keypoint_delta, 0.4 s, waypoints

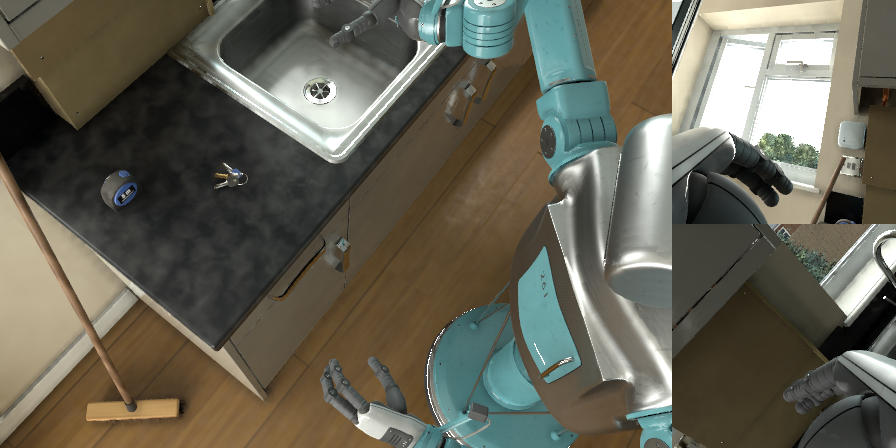R -8 618 611, -95 14 -26, -23 24 94, 96, tips 15 -12 123, 21 106 124, 4 106 125. L 32 889 172, -42 29 86, 81 55 21, 63, tips 15 -8 124, 21 -85 126, 4 -86 125. Camera 1931, 0 91 42, 100 0 0

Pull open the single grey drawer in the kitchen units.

R500500500 L485555563467510477528521508t500484500i500513500m500512500
